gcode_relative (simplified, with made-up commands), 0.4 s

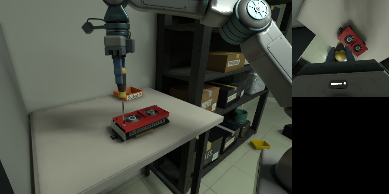R 573 247 221, -1 0 -100, 56 -83 0, 31. Base. Camera 228 559 332, 58 -74 -35, -78 -62 0

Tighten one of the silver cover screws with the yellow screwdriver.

G91 G1 X-1.3 Y-0.8 Z-7.4 A-0.1 B-0.2 C-8.2 S0.1
